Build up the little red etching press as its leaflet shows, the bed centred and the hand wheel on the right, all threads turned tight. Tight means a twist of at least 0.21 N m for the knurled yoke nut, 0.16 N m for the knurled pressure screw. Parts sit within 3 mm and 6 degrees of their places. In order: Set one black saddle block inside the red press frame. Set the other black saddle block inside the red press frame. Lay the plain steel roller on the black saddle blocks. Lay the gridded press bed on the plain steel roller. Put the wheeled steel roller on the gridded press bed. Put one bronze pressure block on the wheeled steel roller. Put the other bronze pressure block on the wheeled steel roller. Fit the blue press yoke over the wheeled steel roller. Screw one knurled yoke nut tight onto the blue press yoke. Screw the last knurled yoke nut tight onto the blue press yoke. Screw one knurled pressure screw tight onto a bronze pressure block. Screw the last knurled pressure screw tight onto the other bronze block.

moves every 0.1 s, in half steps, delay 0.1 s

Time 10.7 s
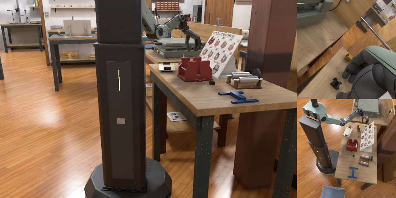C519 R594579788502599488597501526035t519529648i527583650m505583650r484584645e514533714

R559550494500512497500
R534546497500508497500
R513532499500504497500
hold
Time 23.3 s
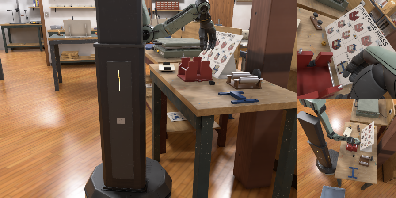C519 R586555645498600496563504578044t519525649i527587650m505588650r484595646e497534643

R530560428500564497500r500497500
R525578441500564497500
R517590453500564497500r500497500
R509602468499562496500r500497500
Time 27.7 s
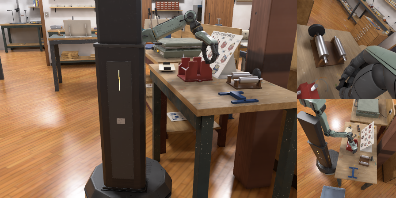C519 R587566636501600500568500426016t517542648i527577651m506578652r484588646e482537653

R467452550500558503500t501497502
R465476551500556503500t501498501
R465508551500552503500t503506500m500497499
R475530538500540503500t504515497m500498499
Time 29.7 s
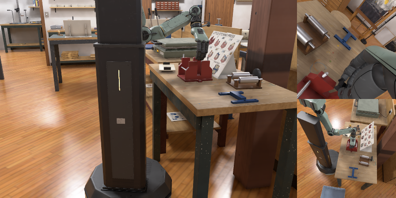C519 R578566648491599505525508403016t520540648i527576651m506575651r484588646e493535657

R498500507487494498500
R498500507487494498500
R498500504
hold
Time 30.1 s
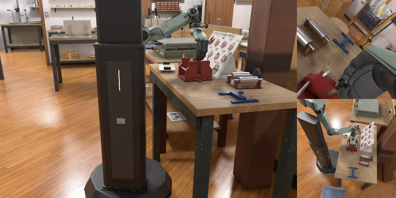C519 R578566649493600497528500404016t520540648i527576651m506575651r484588646e491536658

Rt499501500
hold
Rt499503500
R498504501t501510499
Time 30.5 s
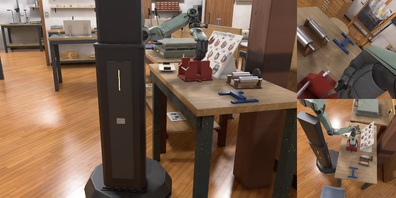C519 R578566649493600498528500404018t518534650i527571650m506572650r484588646e491536658

R498508501t502517497
R500508500t503522495
R500508500
R499508498
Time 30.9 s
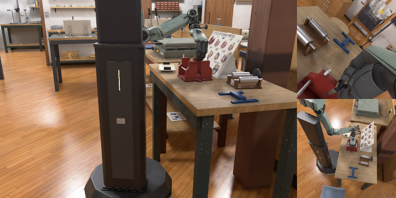C519 R578568649493600498528500404017t518538650i527574651m506574651r484588646e490536658

R500508500t500504498
R500506500t501506496
R500500500t500505496
Rt501510496
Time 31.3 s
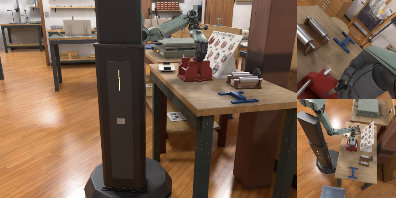C519 R578568649493600498528500404018t518535649i527572650m506572650r484588646e490536658

Rt503516496
Rt504521496
hold
R501500502
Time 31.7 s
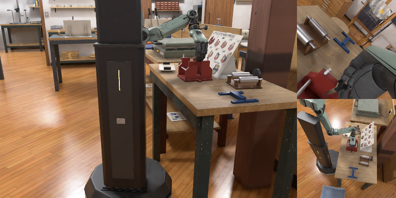C519 R578568649493600498528500404017t518538649i527573651m506574651r484588646e490536658

Rt501506499
R503500497503502500500t501508499
R503502497504506502500t502511498
R504502499505508503500t503516496
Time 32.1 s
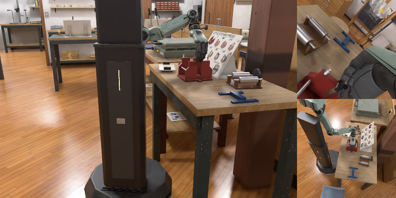C519 R578568649492600499526502403018t518536650i527572650m506572650r484588646e491536658

R506502498505508503500t504520495
R506514498504506502500t505521494
R504532499
R503546500
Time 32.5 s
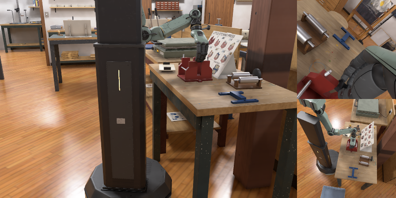C519 R579572649490599503522505403017t518538649i527574651m506574651r484588646e492535658

R500550500
R500552500
R500556500
R500552500
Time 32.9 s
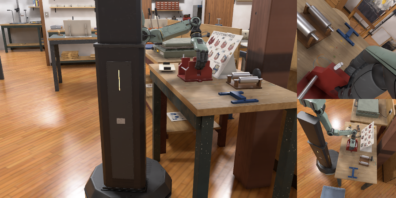C519 R579584649490599503522505403017t518539649i527574651m506574651r484588646e490536657

R500544500
R500528500
R500512500
hold
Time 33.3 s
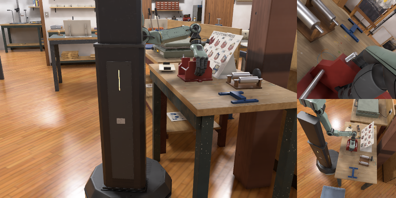C519 R579590649490600503522505403017t518539649i527574651m506574651r484588646e490536657

hold
Rt500501500i500493498m500497499
R500500500i500498500m500499500
R500498500t500501500i500501500m500501500
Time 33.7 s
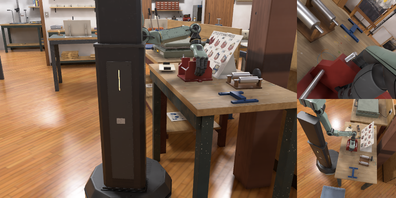C519 R579590649491600503522505403019t518536650i527574651m506574651r484588646e489536657

R500496500t500501499r500501500
R500478500i500501500m500501500r500502500
R500456500t500500499i500501500m500501500
R500430500t501497500i500503500m500503500r500504500
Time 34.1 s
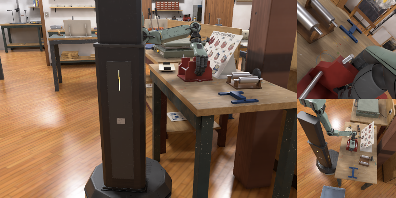C519 R579585649491600503522505403020t518537649i527576651m506576651r484590646e490536657

R500412500t501494500i500505499m500506499r500507500
R500404500500498497500t501492500i500507499m500508499r500509500
R498410501499496496500t501491499i500509499m500509499r500510500
R498426501499494493500t501494500m500506500r500506500
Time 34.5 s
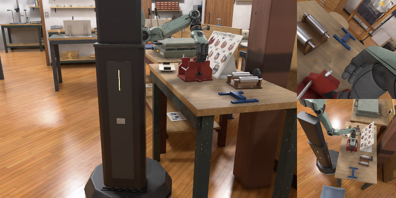C519 R579565649493600502524504403037t519529649i527584650m506585650r484599646e492535658

R497444500498492491500i500503500r500502500
R497470500r500499500
Rr500498500
R500500500500500500500r500497500
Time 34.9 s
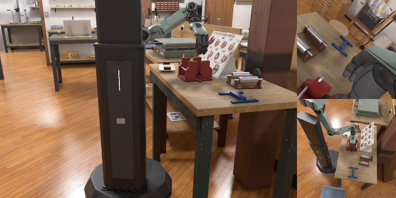C519 R579558649497600501527502404043t520525649i527587650m506587650r484601646e492535658

Rr500497500
R500500500r500497500
Rt500496500i500506501m500502500r500497499
Rt500484502i501517503m500512502r500482494
Rt500473501i503530501m501525501r501463476
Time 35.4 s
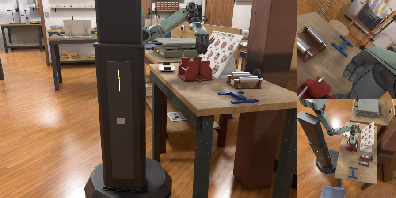C519 R579558649498600501527502404048t520523649i527591651m505589650r484596645e492535658

Rt500470499i503528498m502530500r502455448
Rt500478497i502517497m502525498r502472445
Ri501508498m502514498
Rt500496499r501501488
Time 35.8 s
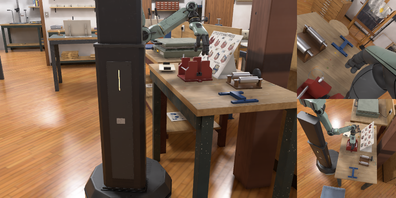C519 R579558649497600501527502404114t519490648i530623650m507623651r486548587e492535658

Rr501500496
R503500497t500502500i500499500m500498500
R519502489t500506501i500495500m500494500
R540502476499502498500t500508501i500493500m500491500
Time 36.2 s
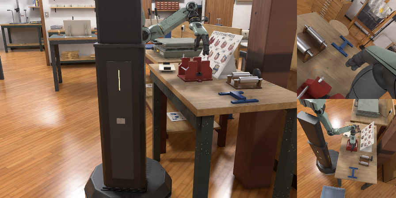C519 R579558648497600501527502404114t519489648i531621650m508624650r487548580e493535658

R567502458499504498500t500510501i500493499m500490500
R588504442500506500500t500510500m500490500
R599504435499508498500t500511500i500494499m500490500
R604504431497510497500t500510500i500492500m500490500
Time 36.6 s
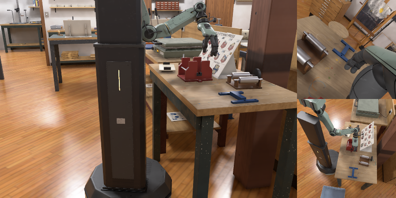C519 R595559638497600501523502403090t520502649i530612650m508611650r487548580e508530656

R604504431499510496500t500510500i500490500m500489500
R601504433499508496500t500510500i500490500m500489500
R592506438497508497500t500508500i500490500m500495500
R585508445497508497500t500502500i500496500m500495500
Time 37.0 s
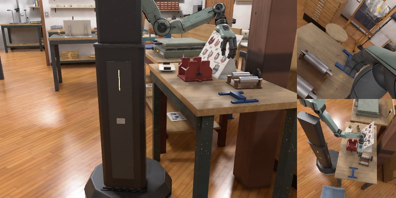C519 R618560623498600501517501401065t520515649i530599650m508598650r487548580e528520652

R574514451499506496500t500502500i500496500
R561520460499504496500i500498500m500498500
R552526468499504496500t500512498i500493499m500494499r500501497
R547528469t500501500i500499500m500499500r500501500
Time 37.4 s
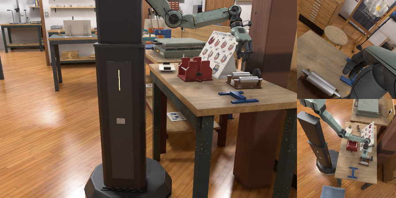C519 R633564613499600500512500401058t520518649i530594650m508594650r487548580e541509648

R534536478499502498500m500501500r500500501
R519542489499502498500
R507528496t500498500
hold
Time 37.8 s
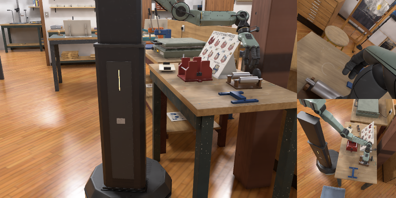C519 R639572608499600500510500401056t520519649i530593650m508594650r487548580e548501646

hold
hold
R500502500
R500510500e498512501
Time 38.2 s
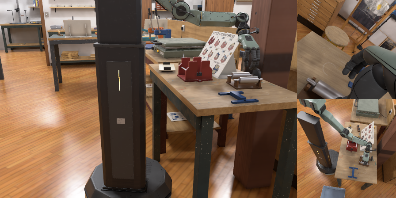C519 R639572609500600500510500401057t519518649i530593650m508594650r487548580e547502646

R500524500e498526501
R500540500e500538500
R500548500e500542500
R500552500e500542500
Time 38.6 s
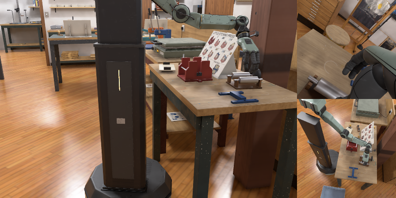C519 R639579608500600500510500401057t519518649i530593650m508594650r487548580e547509646

R500548500e500542500
R500542500e500542500
R500538500e497544500
R498530501e496548501
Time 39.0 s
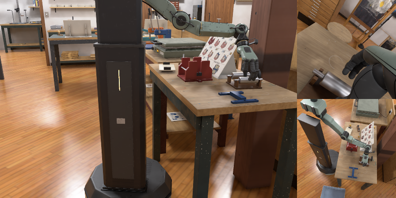C519 R639589608500600500510500401057t519518649i530593650m508594650r487548580e548518646

hold
R500502500
hold
hold
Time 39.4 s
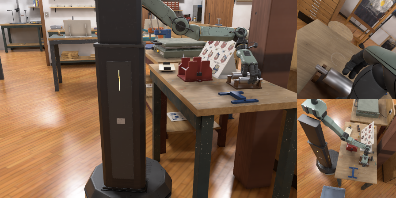C519 R639592609500600500510500401057t519518649i530593650m508594650r487548580e547522646

hold
Rt500502500i500498500m500499500
Rt500505500i500495500m500495500
Rt500505500i500495500
Rt500505500i500494500m500495500
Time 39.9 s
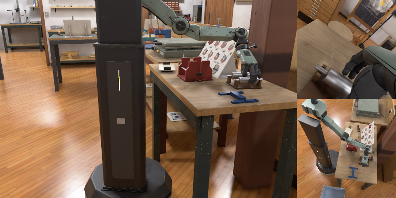C519 R639592609500600500510500401050t520521649i530590650m508591650r487548580e547522646

Rt500504500i500494500m500495500
Rt500504500i500494500
Rt500504500i500494500m500495500
Rt500504500i500494500m500496500
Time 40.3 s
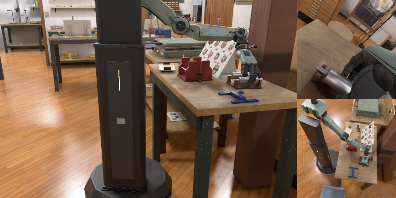C519 R639592609500600500510500401039t520526649i530583650m508585650r487548580e547522646

Rt500505500i500494500m500496500
Rt499500500i500499500m500496501
Rm500496500
Rm500495500
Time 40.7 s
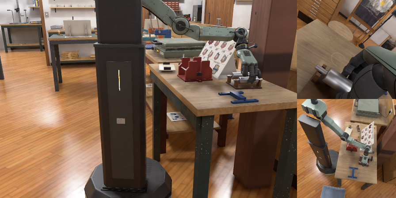C519 R639592608500600500510500401034t520528649i531580651m508580650r487548580e547522646

Rt500507499i500495499m500497499r500500499
Rt502521495i499489497m500492497r500500497
Rt503532490i498483495m499487494r500500496
Rt504536488i498482494m499485493r500500496
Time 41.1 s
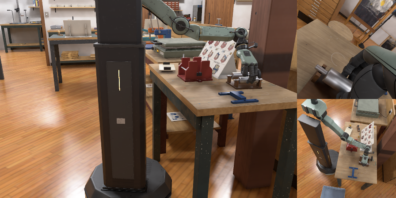C519 R639592609500600500510500401029t519530649i531578650m508579650r487548577e547522646

R500496500i498481494m499484493r500500496
R500484500r500500497
R500466500r500500497
R498440501499494498500r500501497
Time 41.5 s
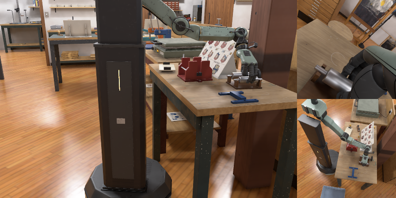C519 R639590609499600500510500401029t519530649i531577650m508578650r487548573e547522646

R494418502499486498500
R484418509502480499500r500501497
R476426513502478499500
R470436518500476500500r499501498
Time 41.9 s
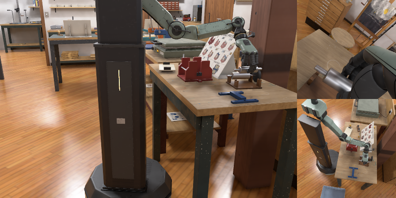C519 R636574610501600500524500403029t519530649i532577650m508578650r487550569e540530647

R463444524500472500500
R453452531501468502500r500502499
R442460534501466502500
R436464540500462500500
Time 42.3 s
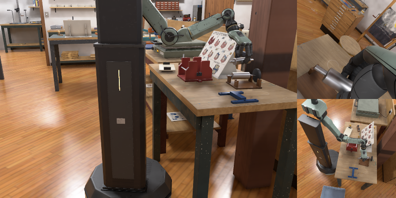C519 R627565617501600500546500411029t519530649i532577650m508578650r487552568e528539648

R429472543500458500500
R426478549501456502500
R424482550501454502500
R424482553501450502500
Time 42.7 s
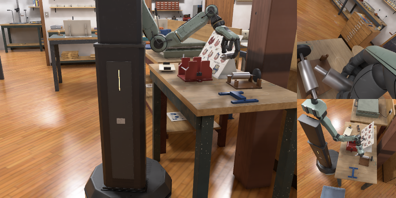C519 R611560627501600500572499431029t519530649i532577650m508578650r487552568e512549650

R427480556501450502500
R429480559501452502500
R432480562501452502500
R435480565501452502500
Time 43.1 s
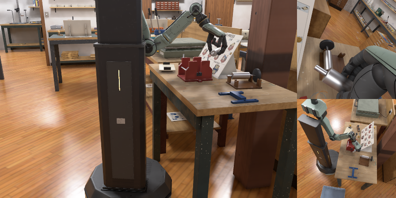C519 R595557640501600499593499462029t519530649i532577650m508578650r487552568e498554651

R439480569501454502500
R444480573501456502500
R448488574504458502500
R450506573504460502500t505535488m499485494
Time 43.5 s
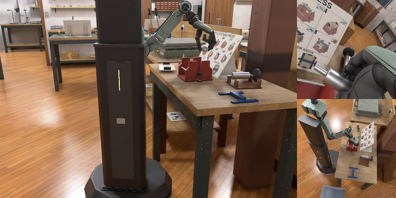C519 R582554655501600499600499495029t519530649i532577650m508578650r487552568e489556653

R457528564501464502500
R471550543501470502500
R486556523503478500500
R495548510503486500500
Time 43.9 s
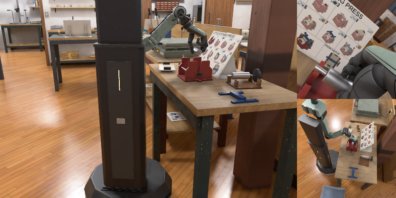C519 R576564665501600499598500518029t520530649i532577650m509578650r487552568e477558653

R498530501
R500512500
hold
hold
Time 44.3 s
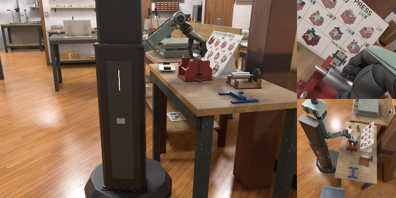C519 R576569665500600500598500520029t520530649i532577650m509578650r487552568e474558653

hold
R499494498501500502500
R497498497
R497510497
R499524498
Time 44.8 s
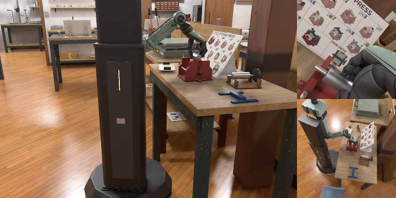C519 R575570665500600501598500520029t520530649i532577650m509578650r487552568e474558653

R499534498
R497540500
R498538501
R498534501
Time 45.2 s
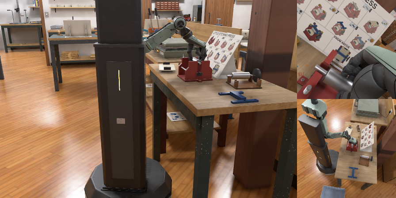C519 R575579665499600501598501520029t520530649i532577650m509578650r487552568e469558653

R497524500t506536488
R499514498
R500504500
hold
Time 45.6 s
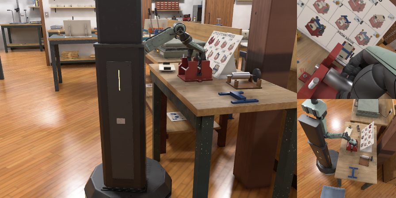C519 R575584665499600501598500520029t521530649i532578650m509578650r487552568e467558653

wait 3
R499494498
R499492498
hold
hold
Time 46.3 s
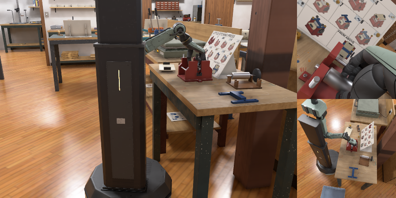C519 R575584665500600501598500520029t521530649i532578650m509578650r487552568e467558653

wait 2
R499496498
R499498498503498500500
R498502501
R500504500
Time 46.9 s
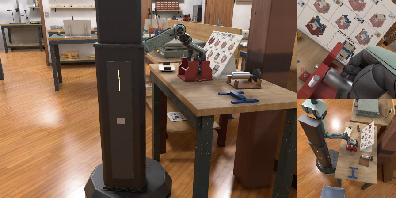C519 R575585665500600502598500521029t521530649i532578650m509578650r487552568e466558653

R499506498
R499506498
R497504500
R498504501t504535487i496481493
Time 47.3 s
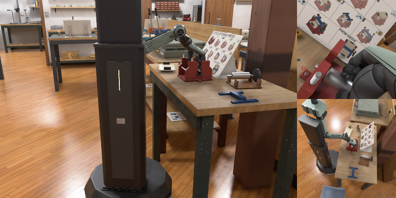C519 R575588665499600502598500521029t521530649i532578650m509578650r487552568e465558653

R500504500
R500504500
R499504498
R499504498
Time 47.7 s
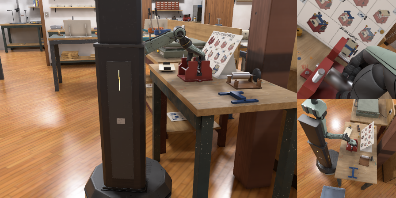C519 R575590665499600502598500521029t521530649i530578650m508578650r487552568e465558653

R500504500
R498502501
hold
R500496500
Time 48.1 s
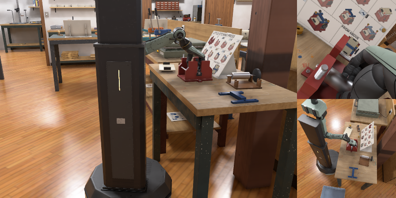C519 R575591665500600502598500521029t520530649i530578650m508578649r487552568e464558653

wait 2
R500500500t502518495i499490497m500493497
R500498500t500499500i500499500m500499500
Ri500501500m500501500
R499494498i500501500
R499478498t500501500i500501500m500501500
